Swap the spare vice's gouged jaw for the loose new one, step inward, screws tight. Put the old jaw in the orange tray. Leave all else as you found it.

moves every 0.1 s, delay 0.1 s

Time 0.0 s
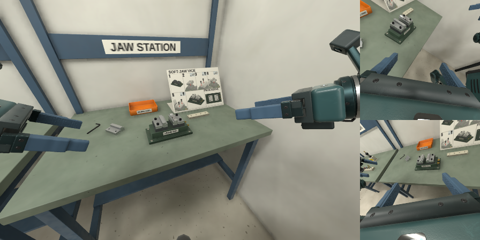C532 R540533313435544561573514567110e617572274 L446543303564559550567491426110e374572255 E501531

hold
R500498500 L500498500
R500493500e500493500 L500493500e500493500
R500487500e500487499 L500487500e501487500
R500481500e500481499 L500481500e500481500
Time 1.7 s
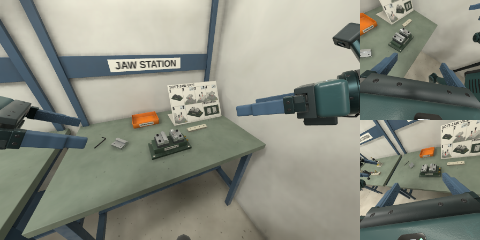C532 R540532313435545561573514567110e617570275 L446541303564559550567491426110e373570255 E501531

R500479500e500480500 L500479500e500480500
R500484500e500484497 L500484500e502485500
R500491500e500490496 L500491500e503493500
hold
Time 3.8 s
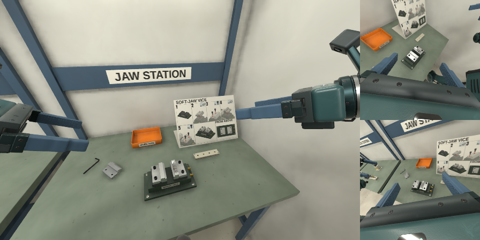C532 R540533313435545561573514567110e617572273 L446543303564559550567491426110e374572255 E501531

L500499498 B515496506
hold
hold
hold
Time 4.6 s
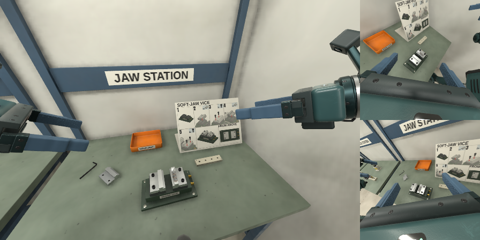C531 R540533313435544561573514567110e617572274 L446543303564559550567491426110e374572255 E501531

E507505
E528522
E554543
E571557
E566554
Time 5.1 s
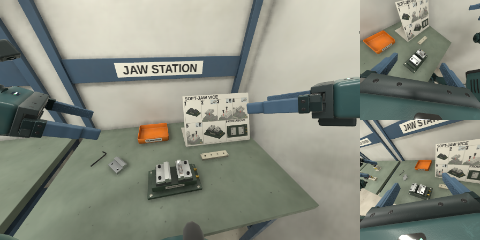C538 R551531308444544570581514556110e622569258 L457540311570559541556491418110e379570273 E509537

E543535
hold
hold
hold
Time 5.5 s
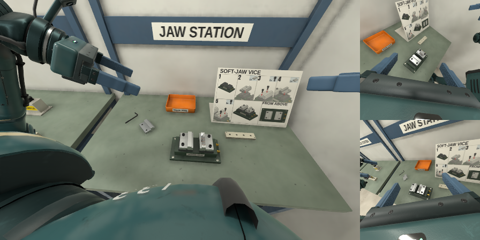C546 R565528298458544579590514541110e626566237 L473537319576559527540491409110e389566296 E520546

hold
hold
hold
R498503501498501502460 L497504503500499501460
R494508503495502505460 L494510507499499502460
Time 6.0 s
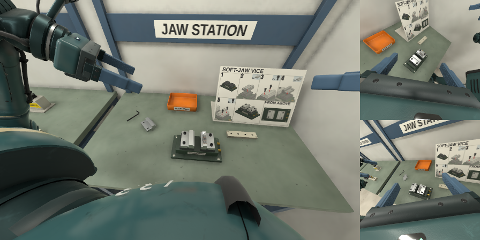C547 R566528298458545579591516539107e626566236 L473537319576560527540491409107e390567296 E520546

R489515507491504509460 L489518513498498503460
R485521510487506513460 L485525519497496505460
R480527513483508517460 L481533524496494506460
R477532514480509520460 L478537527496494507460
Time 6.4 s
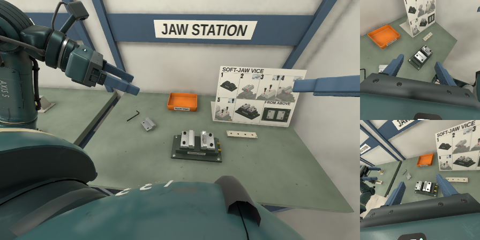C547 R559536302455551574588539526071e624568240 L467548327570565528545490411071e392575293 E520546

R475534515479511520460 L476539529495494508460e496514482
R475535516478512519500 L475540530495493508500e490504479
R475535515477513519500 L475540529496493508500e492503482
R475534515477513518500 L475539529497493508500e496505488
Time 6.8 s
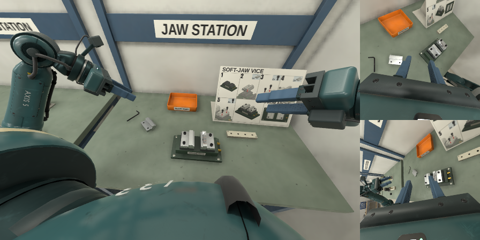C547 R550550308451559565577564499039e619574245 L458563338561574529553489416040e390578286 E520546

R475534515477514517500 L476539529497493508500
R476533515477514516500 L476539529497493507500
R480529512480512513500 L476538529497493507500
R483524510484511510500 L476539529497492508500
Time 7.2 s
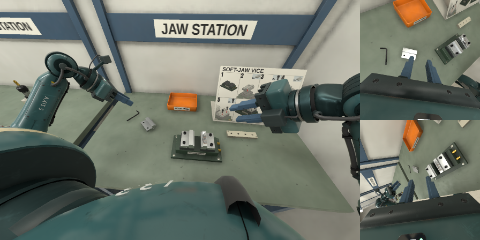C547 R538565315447567552552574457031e608582253 L446582352548582531564491423031e389580282 E520546

R488516507489508507500 L476538529497492508500
R493509504493504504500 L476537529497493507500
R497504502496502502500 L476537529498493507500
L477537528498493507500
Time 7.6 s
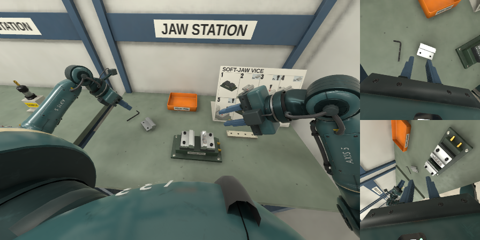C547 R534570317446570547543571445031e605584255 L436597363537588531571494430031e388579283 E520546

L479537525498493507500e508504508
Re498502499 L483535521499494505500e509507507
L490529514500496503500e507507504
L495523508500498502500e505507501
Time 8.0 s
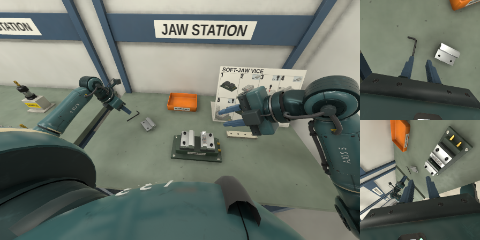C547 R534570317446570547543571444031e604585255 L428615373526591531578499437031e392581286 E520546

L498515504
L500509502
L501504500
hold
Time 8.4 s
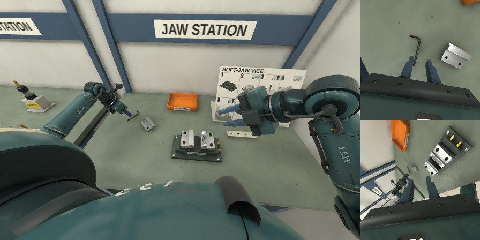C547 R534570317446570547543571444031e604585255 L427619374525592531578500438031e393582286 E520546

L500500500
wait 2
L500503502
L500506503
L499511505500501500500
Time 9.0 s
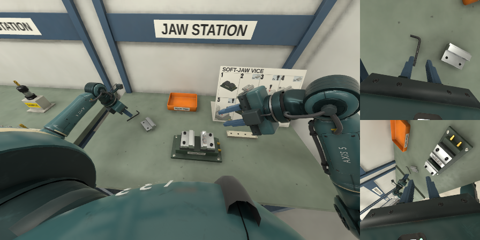C547 R534570317446570547543571444031e604585255 L427621375525592531578500438031e393583287 E520546

L499514507500502500500
L499515506
L500513505501501500500
L500512502
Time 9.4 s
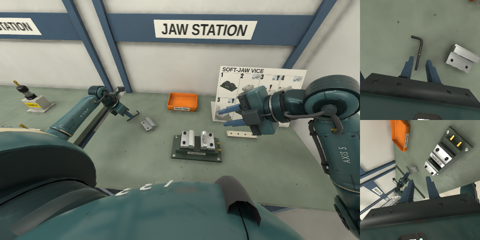C547 R534570317446570547543571444031e604585255 L427626377526592531577500436031e396585288 E520546

L499510501
L500508500
L500505500
L500503500
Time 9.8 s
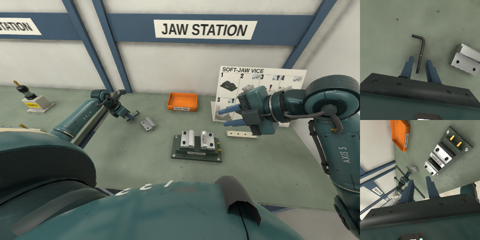C547 R534570317446570547543571444031e604585255 L427630378526591531577500436031e396585288 E520546

hold
L500501500499500500468
hold
hold
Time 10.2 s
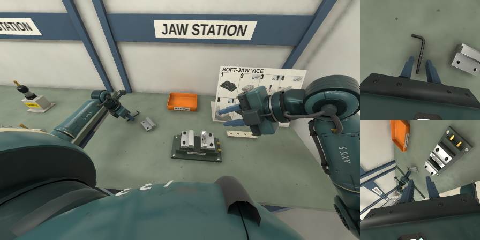C547 R534570317446570547543571444031e604585255 L426630378526592531577500436023e396586288 E520546

hold
L501501499500500500500
hold
hold
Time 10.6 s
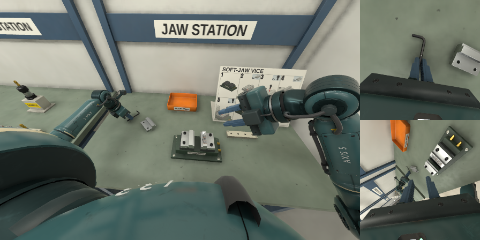C547 R534570317446570547543571444031e604585255 L427630378526592531577500436006e396586288 E520546

hold
R498503502 L500498500
R496506504 L500494500
R492510507 L502486499
R490514509 L506480497499500499500
R489516510 L513475492497500497500e499497502
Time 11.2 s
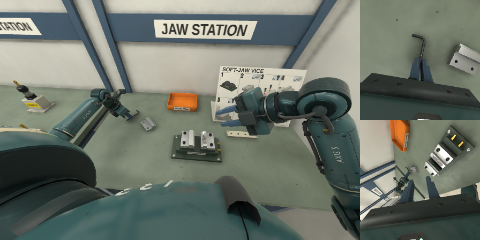C547 R532572319446570547543571444031e602586256 L427628377526592530577500436006e396585288 E520546

R488516510 L521473486496501496500
R491512508 L531474480494501494500
R495507505 L536477476493501493500
L541480474492501492500
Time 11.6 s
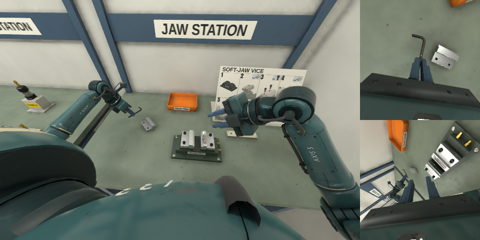C547 R527579323446570547543571444031e599589256 L438615370533591524576489436006e395583289 E520546

R499501500 L543482472492501492500e510508504
L544482471492501492500e512510505
L543482472492501493500e513509506
L544483472492502493500
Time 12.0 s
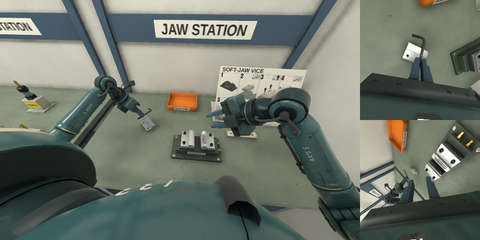C547 R527579323446570547543571444031e598589256 L454608360542590514573476437006e398586290 E520546

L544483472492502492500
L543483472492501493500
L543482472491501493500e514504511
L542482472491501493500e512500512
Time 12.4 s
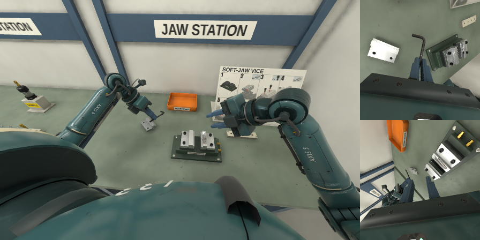C547 R527580323446570547543571444031e599589256 L473601348551586503569461439006e405590294 E520546

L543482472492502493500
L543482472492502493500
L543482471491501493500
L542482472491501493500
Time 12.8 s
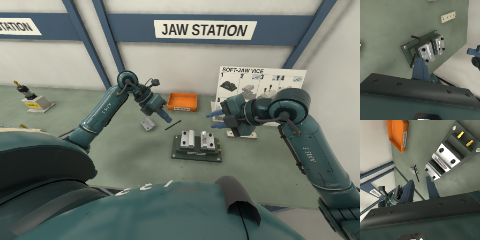C547 R527580323446570547543571444031e599589256 L494592334560579490562445444000e415592301 E520546

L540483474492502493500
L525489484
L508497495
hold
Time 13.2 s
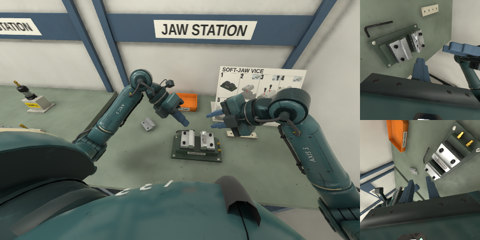C547 R527580323446570547543571444031e598589256 L508587325565573482557436449000e423594303 E520546

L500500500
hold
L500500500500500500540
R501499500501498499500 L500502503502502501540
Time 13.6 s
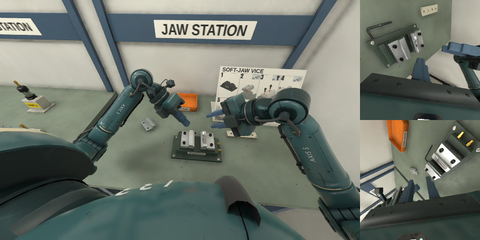C547 R527580323446570547543571444031e598589256 L508587325566573482557436449000e423594303 E520546

R502497499503495499500 L501504506504504501540
R505494499505490498500 L503509512508507502540
R507491498508485497500 L504513518513512503540
R511488498512480496500 L505518525517517505539
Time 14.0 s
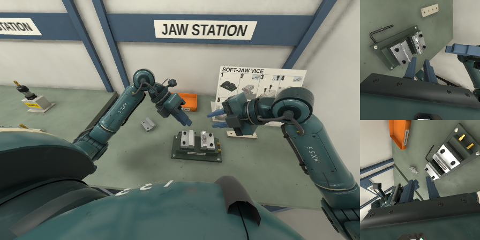C547 R528578323443568545550573454031e601587255 L509589329562576483554442438029e425592306 E520546

R513486497515476495500 L506521529519520506500
R512486497515476495500 L507524531520522506500
R510487497513480496500 L507525531520523507500
R507491497510485498500 L506527530520524508500
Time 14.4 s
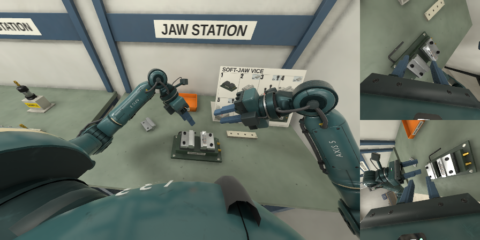C547 R533572321433564538565575489031e606584254 L511599341551585488534467412063e429587312 E520546

R505494498507490499500 L505528528518525508500
R503497500503495499500 L504529524515522507500
L504529520513518506500
R499500500500500500500 L502526514509513504500e508503500
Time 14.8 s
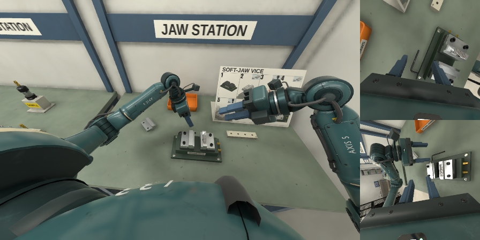C547 R535570321430562535567574504031e607583253 L513610352539592494507491401063e433584315 E520546

L502522508505508502500
L501517503502503501500
L500511501
L500506500
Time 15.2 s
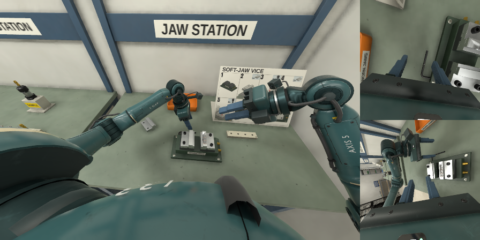C547 R535570321430562535567574504031e607583253 L514620356534594497493500400063e436586315 E520546

hold
hold
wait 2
L500504500
L500509500
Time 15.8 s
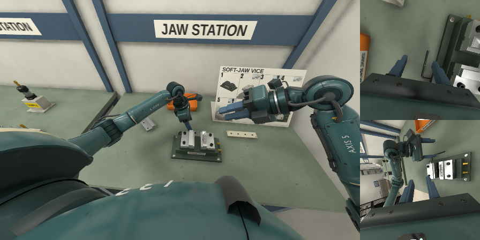C547 R535570321430562535567574504031e607583253 L514621356534594497493500400063e436586314 E520546

L500514499
L500516499
L501516499
L501513500
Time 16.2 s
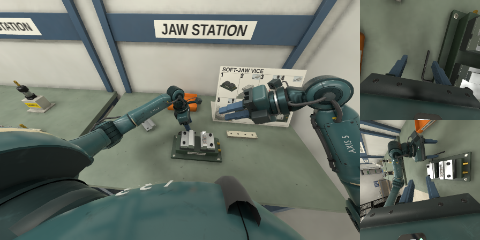C547 R535570321430562535567574504031e607583253 L514627356534594497493500400063e436588313 E520546

L500509500
L500507500
hold
hold
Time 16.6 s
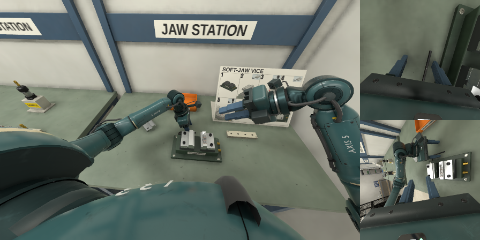C547 R535570321430562535567574504031e607583253 L514631356534594497494500400063e436589312 E520546

L500501500500500500460
L500501500500500500460
L500501500501500500460
L500501500501500500460
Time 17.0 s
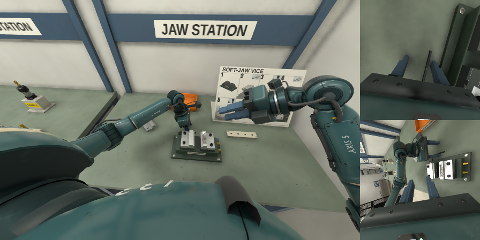C547 R535570321430562535567574504031e607583253 L514631356534594497493499400052e436589312 E520546

L500501501500500500460
L500501501500500500466
hold
hold
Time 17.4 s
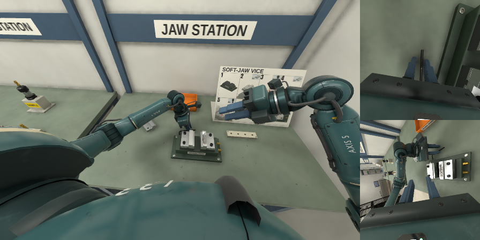C547 R535570321430562535567574504031e607583253 L514631355534594497493500400012e436589312 E520546

L500501501
hold
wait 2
L500498500
L500494501
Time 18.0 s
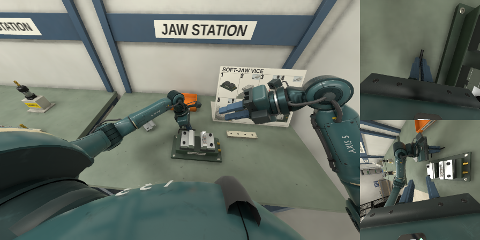C547 R535570321430562535567574504031e607583253 L514631356534594497493500400006e436589312 E520546

L501485502
L500479502
L500473502500501500500
L500470502501502500500
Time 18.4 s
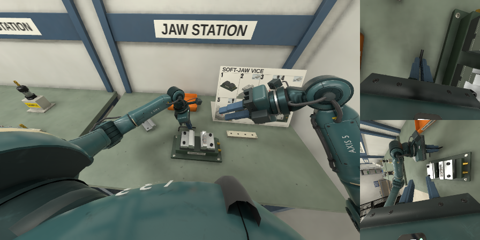C547 R535570321430562535567574504031e607583253 L514624356534594497493500400006e436586315 E520546

L500468501502507499500
L501468498503514498500e501490507
L501468496505522496500e500490506
L502469493507529494500e498489506
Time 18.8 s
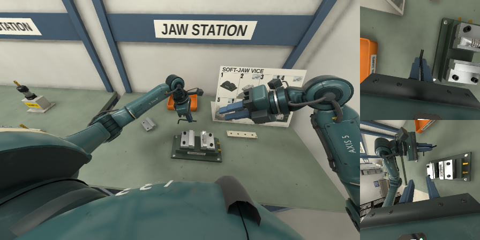C547 R535570321430562535567574504031e607583253 L514610356536593496478504403006e436581318 E520546

L501472488508532493500e495491505
L502476483509533493500
L503481478509533492500
R500500500 L503485473509533492500
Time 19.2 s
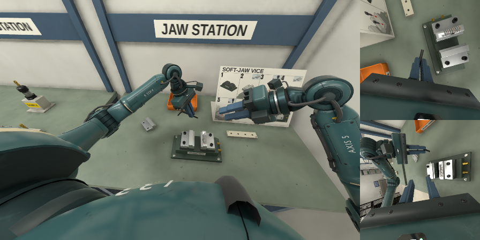C547 R535570321430562535567574504031e607583253 L515599350542590489437521425006e433578319 E520546

R498502501 L502487470510532491500
R495505502 L502488469511531490500
R490509504 L503488470511531489500
R486513507 L503487470512531489500e496505495
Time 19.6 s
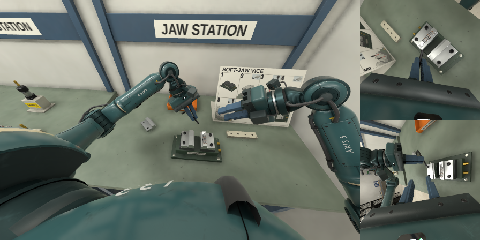C547 R534571321430562535567574504031e607584254 L516594339547586483416538461006e430578318 E520546

R484515509 L503487469512531488500
R484515508 L503488470512530488500
R488510506 L502490474511525489500
R493506503 L502491478509521490500
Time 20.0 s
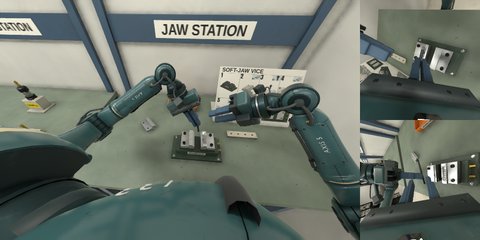C547 R528577324430562535567574504031e602586255 L518588326552582475418556509006e428581316 E520546

R497503501 L502493484507515493500
L501496491504509496500
L500499496
L500500499
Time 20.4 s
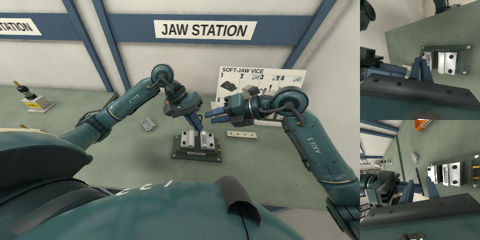C547 R526578325430562535567574504031e601587256 L518585319555578472429562534006e427581315 E520546

L500500500500500500500
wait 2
R497502501500499502500
R494504501501499504500
R490507502501498505500
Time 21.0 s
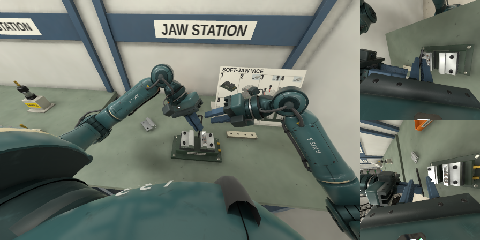C547 R525579326428561534566575504031e600588255 L518585318555578471430562535006e427581315 E520546

R488508502501498506500
R487509503501498505500
R489508504
R492506503
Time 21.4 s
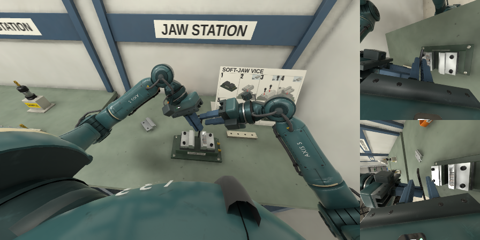C547 R520582327423555533560580507031e597592255 L518585318555578471430562534006e427581315 E520546

R495504502
R497502501
hold
hold
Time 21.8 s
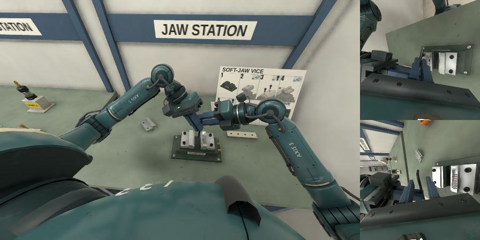C547 R518584327423554533560580507031e596592255 L518585319555578471430562534006e427581315 E520546

R500500500500500500469
hold
hold
hold
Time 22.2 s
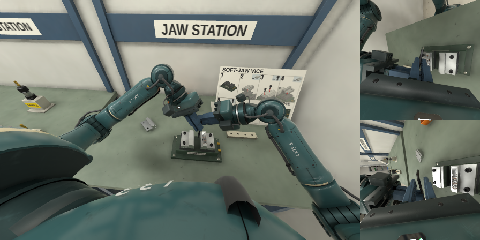C547 R518584327423554533560580507016e596592255 L518585318555578471430562534006e427581315 E520546

hold
hold
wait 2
L500500500500500500518
hold
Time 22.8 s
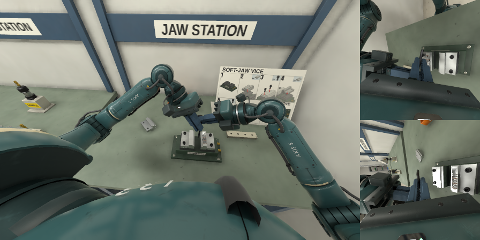C547 R518584327423554533560580507005e596592255 L518585318555578471430562534006e427582315 E520546

hold
hold
hold
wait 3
R502501499 L498497501
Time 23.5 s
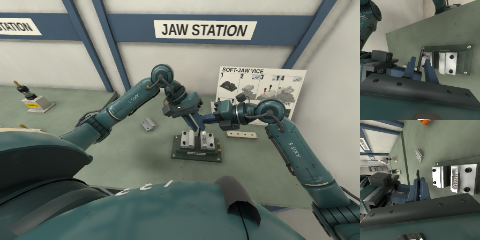C547 R518584327423554533560580507005e596592255 L518585319555578471430562534024e427581315 E520546

R503504499 L496494502
R505507497499501500500 L491490504500499501500
R507510496497502499500 L487487507499497502500
R508510494493504496500 L482487509498492504500
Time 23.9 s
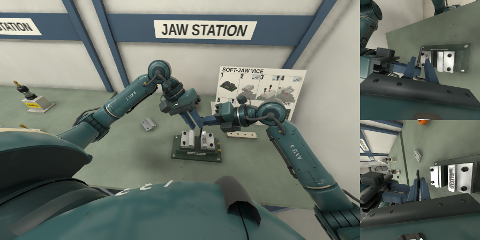C547 R520587326424556533560580505005e597593253 L515581320555579472428561533024e425579316 E520546

R507508494488506493500e501496505 L478492511497486507500
R505505494483510491500 L475498512495480510500
R504504493480513489500 L473503513493474513500
R504502492479515487500 L472506513493471513500
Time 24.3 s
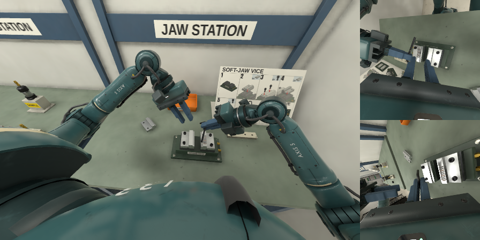C547 R522589323437572528569569478005e597589257 L504580325550585481414551505024e418574316 E520546

R504501492480516487500 L472507513495470512500
R505501493480517486500 L471508513495469512500e482494493
R505501493482518485500e494476524 L471507513496468510500
R505500493484519485500e501466524 L472507513497468509500
